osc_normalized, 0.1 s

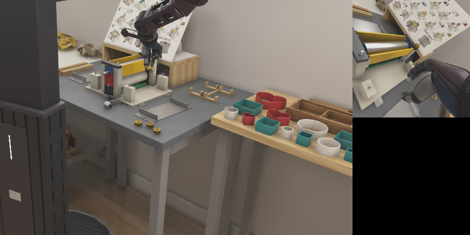R 314 -239 974, 0 -1 -100, 99 13 0, 37, tips 12 14 104, 20 63 106, 5 64 106, -8 34 56, -18 33 50. Base. Camera -1020 -838 1415, 86 30 -40, 36 -93 8

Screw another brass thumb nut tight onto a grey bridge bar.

[-0.129, -0.042, -0.039, 0.000, -0.003, 0.047, 0.10, 0.000, 0.000, 0.000, 0.000, 0.000, 0.000, 0.000, 0.000, 0.000, 0.000, 0.000, 0.000, 0.000, 0.000, 0.000, 0.000, 0.000, 0.000]
